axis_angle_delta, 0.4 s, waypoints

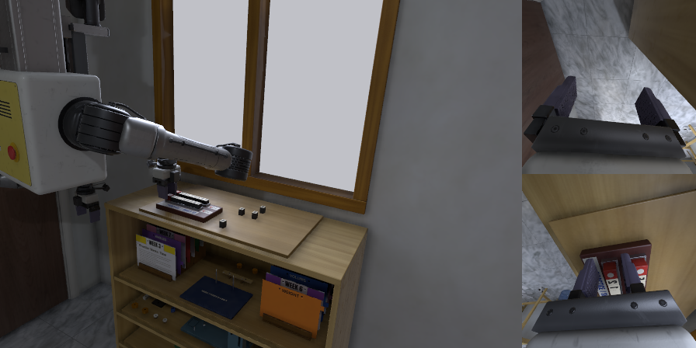R 392 -20 862, 0 0 -100, 99 14 0, 37. L 278 353 694, 0 0 -100, 0 -100 0, 94. Base. Camera -394 -975 1326, 79 54 -29, 58 -81 6

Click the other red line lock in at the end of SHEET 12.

right position: -2.4 -0.3 6.0; rotation: -0.59 -0.78 -0.19 0.1; gripper: 9.4
left position: 0.0 0.0 0.0
base: 0.0 0.0 0.0
